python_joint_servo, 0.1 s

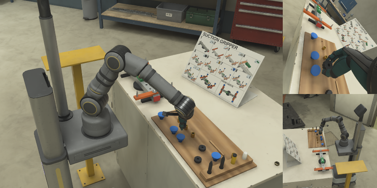R joints 41 20 -9 102 43 69 -117, 390 -214 1005, 0 0 -100, 67 74 0, 24, tips 12 21 104, 20 57 105, 5 58 105. Torso joints 577. Base. Camera -215 -1050 1885, 35 74 -57, 90 -43 1
arm.servo_j([0.712, 0.357, -0.151, 1.785, 0.752, 1.208, -2.047])
arm.gripper.move(0.024)
arm.move_thumb(0.012, 0.021, 0.104)
arm.move_index(0.020, 0.057, 0.105)
arm.move_middle(0.005, 0.058, 0.105)
torso.move(0.577)
base.move(0.000, 0.000, 0.000)

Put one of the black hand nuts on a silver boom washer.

arm.servo_j([0.618, 0.238, -0.089, 1.928, 0.733, 1.162, -2.021])
arm.gripper.move(0.009)
arm.move_thumb(0.015, 0.038, 0.100)
arm.move_index(0.018, 0.047, 0.103)
arm.move_middle(0.005, 0.052, 0.102)
